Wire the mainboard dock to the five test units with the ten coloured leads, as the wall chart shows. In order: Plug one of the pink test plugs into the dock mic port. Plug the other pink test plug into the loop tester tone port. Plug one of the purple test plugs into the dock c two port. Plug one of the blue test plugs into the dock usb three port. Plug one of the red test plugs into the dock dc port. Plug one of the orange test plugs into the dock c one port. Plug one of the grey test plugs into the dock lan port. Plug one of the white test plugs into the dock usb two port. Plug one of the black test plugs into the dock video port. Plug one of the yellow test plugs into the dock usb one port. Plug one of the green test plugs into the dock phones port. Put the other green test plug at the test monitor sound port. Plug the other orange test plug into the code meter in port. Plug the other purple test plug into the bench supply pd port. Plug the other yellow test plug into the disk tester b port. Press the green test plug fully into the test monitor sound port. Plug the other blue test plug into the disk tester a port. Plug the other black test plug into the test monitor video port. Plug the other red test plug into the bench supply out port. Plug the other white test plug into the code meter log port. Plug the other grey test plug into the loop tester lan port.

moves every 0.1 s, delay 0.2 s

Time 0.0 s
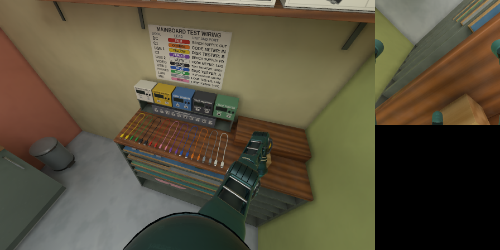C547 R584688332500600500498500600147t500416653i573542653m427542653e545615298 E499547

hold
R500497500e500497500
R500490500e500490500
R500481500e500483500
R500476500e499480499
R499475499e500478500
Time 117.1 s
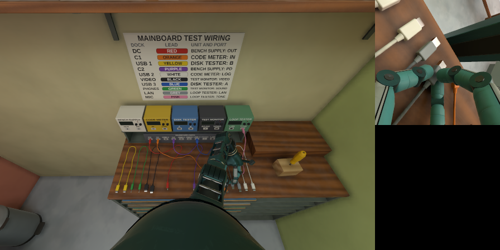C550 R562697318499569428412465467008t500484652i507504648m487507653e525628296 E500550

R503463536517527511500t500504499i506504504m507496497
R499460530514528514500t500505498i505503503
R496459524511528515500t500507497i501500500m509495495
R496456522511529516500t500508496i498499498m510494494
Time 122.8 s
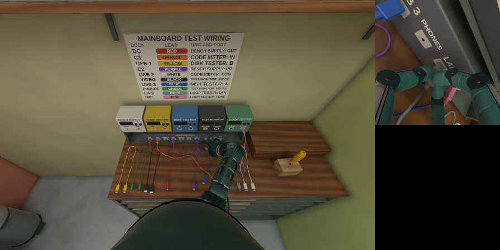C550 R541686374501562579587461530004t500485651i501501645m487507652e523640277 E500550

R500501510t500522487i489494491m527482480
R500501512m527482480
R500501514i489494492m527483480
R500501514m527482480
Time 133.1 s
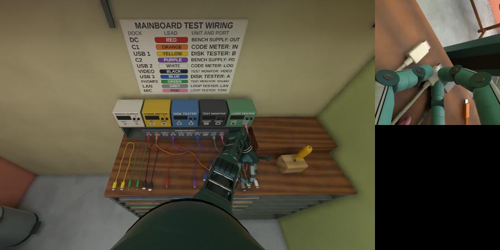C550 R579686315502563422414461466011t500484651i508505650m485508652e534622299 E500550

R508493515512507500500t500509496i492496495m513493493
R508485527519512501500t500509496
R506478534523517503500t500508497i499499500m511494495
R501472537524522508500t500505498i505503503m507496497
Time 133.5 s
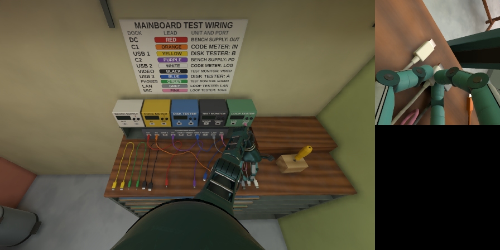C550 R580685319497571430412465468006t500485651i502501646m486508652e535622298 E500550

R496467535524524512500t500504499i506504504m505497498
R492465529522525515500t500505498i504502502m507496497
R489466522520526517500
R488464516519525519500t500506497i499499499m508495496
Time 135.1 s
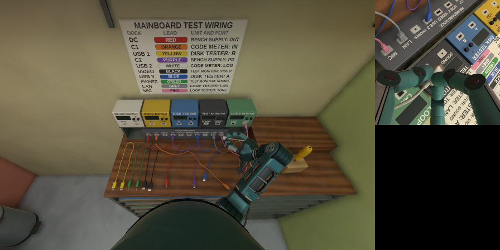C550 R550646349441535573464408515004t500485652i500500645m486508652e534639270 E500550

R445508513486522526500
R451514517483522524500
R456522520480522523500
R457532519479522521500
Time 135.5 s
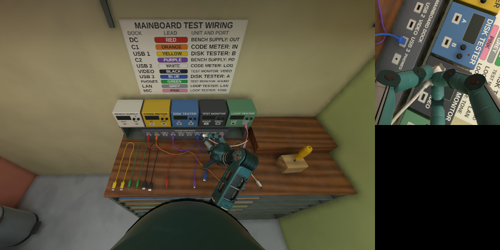C550 R524649353459528587512407535004t500485652i500500645m486508652e518647261 E500550

R457539517480523520500
R460539522481524519500
R464535527482525519500
R471526524483526518500
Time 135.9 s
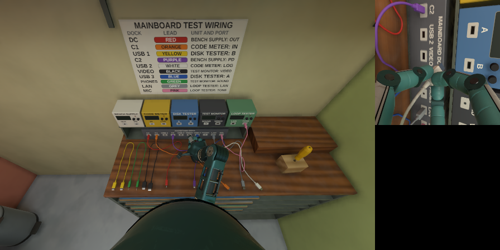C550 R506663360477543587550428549004t500485652i500500645m486508652e510648260 E500550

R477519516485525516500
R484511511489521513500
R488507507493516510500
R494503504496509505500t500508496i502501501m511494494
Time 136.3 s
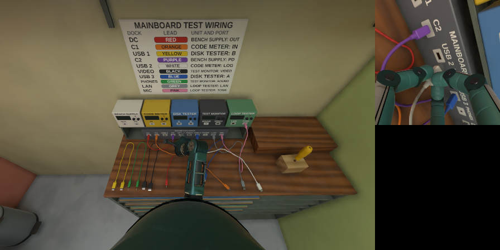C550 R496673368493558581577451541004t500485652i500500645m486508652e506647265 E500550

Rt500505498i506503504m507496497
Rt500504498i507504504m506497497
hold
hold
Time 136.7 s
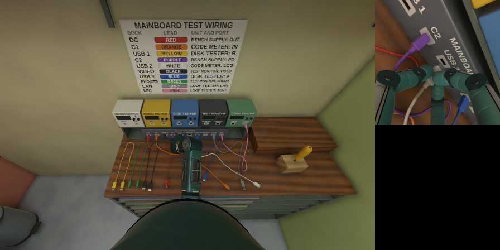C550 R493674370500563577587461532007t500484652i503502648m486508652e505646267 E500550

hold
R500501502499500501500
R500501505498500501500
R500501506498500500500
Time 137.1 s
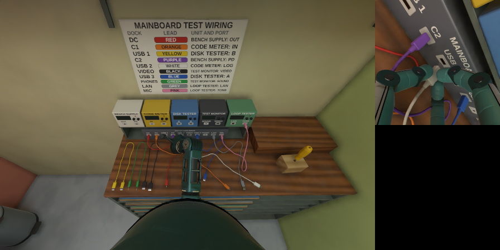C550 R493675370500563577586461532010t500484652i507504649m486508652e505646267 E500550

R499500505
R499500504
R500499503
R500499503
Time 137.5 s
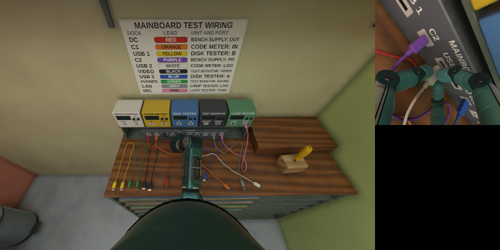C550 R493675372500565576587462533010t500484652i507504649m486508652e505645269 E500550

R500500503
hold
Rt500506498i499499499m508496497
Ri497498499m509495496
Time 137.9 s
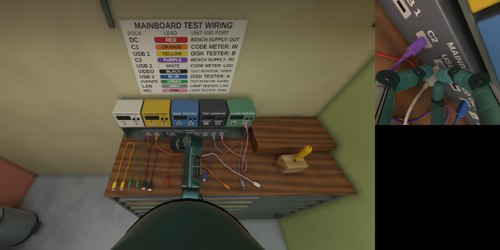C550 R493675373500565576587462533010t500484652i507504649m486508652e505645271 E500550

Rt500508497i496498498m511494495
Rt500509496i495497497m512494494
Rt500510495i496497497m513493493
Rm514493492
Rm514493493
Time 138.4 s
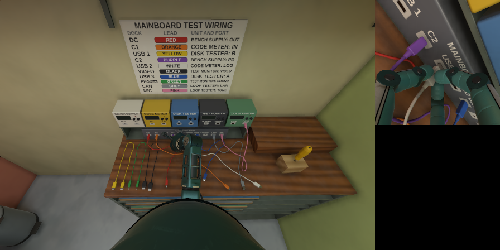C550 R493675373500565576587462533007t500485652i503502648m486508652e505645271 E500550

R501500502t500513493i495497496m518490489
R501500504t500520489i488493491m526486483
R501501506i488493491m526485482
R500501507t500520489i491495493
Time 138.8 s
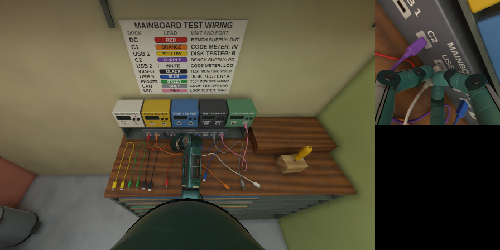C550 R493675373500565576587462533004t500485652i500500645m486508652e505645271 E500550

R500501508m526485482
R500501511
R501501512
R501500513
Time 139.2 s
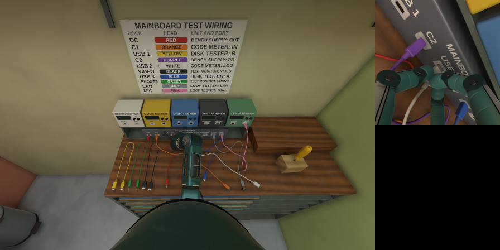C550 R493675375500565576587462533006t500485652i497498643m486508651e505645273 E500550

R501501513t500521488i493496495
Ri494497496
Ri497498498
Rt500518490i497498498m523487484
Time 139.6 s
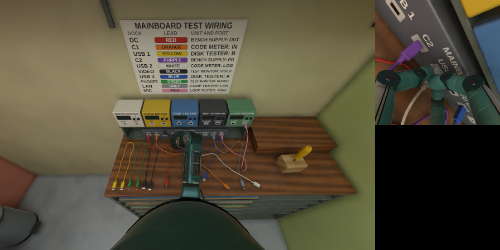C550 R493675377500566576587463533007t500486651i495497641m487508651e505644275 E500550

hold
Rt500517491i498499499
Rt500510495i506504504m514492491
Rt500498500i519511511m501499499
Rt500491502i526515513m493504502
Rt500490502m492505502
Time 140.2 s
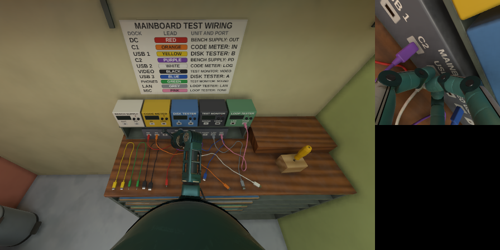C550 R493675378500565576587462533006t500488651i492496640m489506651e505644276 E500550

Rt500490503i524514511
Rt500494501i524514510
Rt500499500i526515509
Rt500502499i528516509m501500500
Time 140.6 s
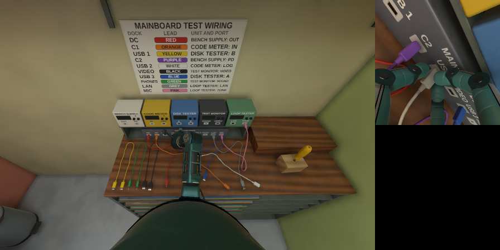C550 R493676377500565576587462533015t500477653i503502646m481511652e505644275 E500550

R499498508i530517509
R500497506i531518509
R500496504i532518508
R500496502i532519507
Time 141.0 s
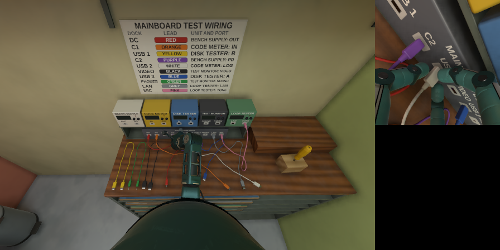C550 R493676376500565576587462533018t500478652i508505648m481511652e505644274 E500550

R500497500i530518506
R500497499i528516505
hold
Ri520512504
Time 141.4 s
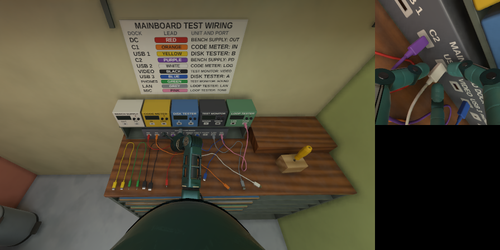C550 R493676373500565576587462533028t500478652i522513652m482511652e505645271 E500550

Ri518510504
Ri517510504
R501496503t500496500i519511503m497502500
R501488497i518511503
R499482492498502501500i517510503
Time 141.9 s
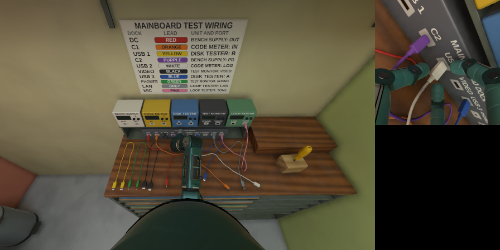C550 R493676373500565576587462533030t500478652i524514653m482511652e505645271 E500550

R495483489490506504500i513507502
R490489488483511506500i506504501
R483494486477514507500i493496499
R478497484474515507500i485491497
